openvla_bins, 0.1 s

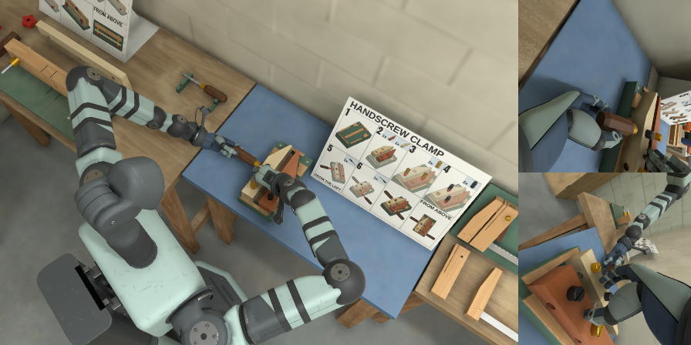R 29 25 1384, 16 9 98, -83 -53 18, 48, tips 12 9 105, 20 69 105, 5 70 105, -8 34 55. L -65 -61 1458, 82 52 -25, -31 3 -95, 32, tips 13 -17 104, 20 -61 105, 6 -61 105, -8 -34 50. Base. Camera 2215, 0 -41 -91

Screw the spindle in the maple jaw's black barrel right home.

128 128 128 128 128 128 153 128 128 128 128 128 128 128 128 128 128 128 128 128 128 128 94 106 138 113 128 128 128 129 128 128 128 128 128 128 128 130 128 128 128
